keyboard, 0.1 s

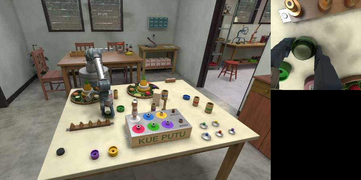R -238 670 908, -10 99 3, -96 -10 26, 67. Base. Camera 694, 1 45 89, 100 -1 0

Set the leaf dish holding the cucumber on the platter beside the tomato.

> d5 r11 w8 x2
